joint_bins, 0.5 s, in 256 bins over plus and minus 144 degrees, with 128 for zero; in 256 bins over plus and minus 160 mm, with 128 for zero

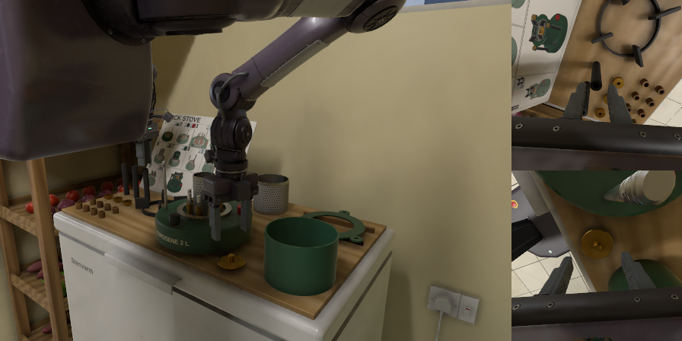R joints 99 25 -126 115 -57 -6 108, 366 -97 98, 0 0 -100, 92 -39 0, 66. L joints 99 39 -124 64 -67 18 39, 585 356 148, 0 0 -100, -98 -22 0, 29. Torso joints 855. Base. Camera -220 -451 407, 86 44 -25, 46 -89 2

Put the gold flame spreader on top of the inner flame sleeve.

124 128 128 125 128 125 126 153 128 128 128 128 128 128 128 66 129 128 128 128
